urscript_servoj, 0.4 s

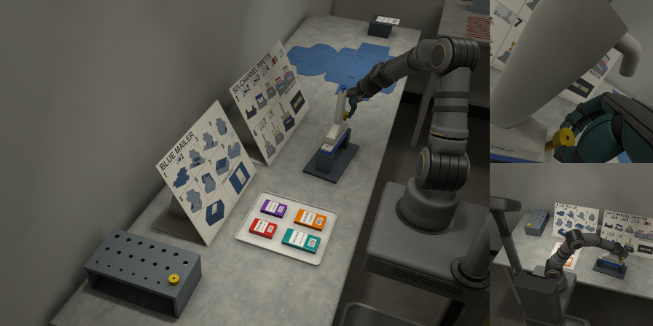R joints 75 23 20 110 26 16 -49, 361 -368 153, -1 0 -100, 84 -55 -1, 16, tips 11 24 104, 20 53 105, 5 54 105. Torso joints 572. Base. Camera 172 975 991, 30 -72 -63, -92 -39 2
servoj([1.3026, 0.3999, 0.3475, 1.9234, 0.4616, 0.2819, -0.8502])
rq_move(203)
set_thumb([0.011, 0.024, 0.104])
set_index([0.020, 0.053, 0.105])
set_middle([0.005, 0.054, 0.105])
set_torso([0.572])
set_base([0.000, 0.000, 0.0000])

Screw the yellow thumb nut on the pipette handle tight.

servoj([1.3886, 0.4288, 0.4279, 1.8988, 0.4794, 0.3264, -0.9708])
rq_move(190)
set_thumb([0.011, 0.021, 0.104])
set_index([0.020, 0.055, 0.105])
set_middle([0.005, 0.056, 0.105])
set_base([0.000, 0.000, 0.0002])
